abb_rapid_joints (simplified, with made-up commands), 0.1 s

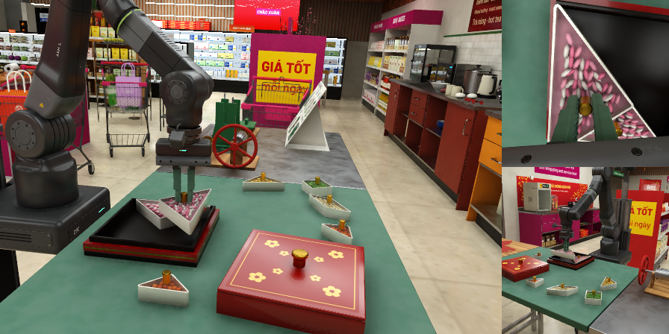R joints 9 28 100 0 51 69, 457 -126 924, 0 0 -100, -98 -21 0, 14. Torso joints 429. Base. Camera 671 -900 1238, -9 95 -29, 99 11 5
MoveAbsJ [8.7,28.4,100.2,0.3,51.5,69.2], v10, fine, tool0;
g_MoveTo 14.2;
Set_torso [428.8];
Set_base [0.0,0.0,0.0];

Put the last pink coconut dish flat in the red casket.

MoveAbsJ [8.8,30.0,101.1,0.3,48.9,69.1], v100, fine, tool0;
g_MoveTo 0.2;
